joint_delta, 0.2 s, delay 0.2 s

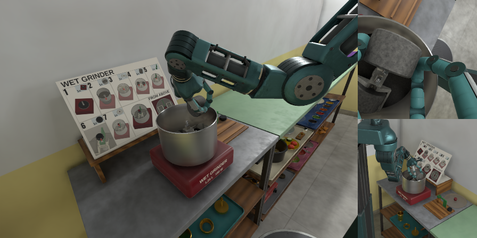R joints -89 31 86 -45 -99 -165, 217 416 258, 35 -40 -85, -69 -72 6, 43, tips 0 -76 150, 6 4 150, -6 3 151. Torso joints 810. Base. Camera -311 418 514, 86 15 -49, 10 -99 -12

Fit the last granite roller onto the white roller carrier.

R499485447511546546485t500553495i471477469m530477469 B500500500
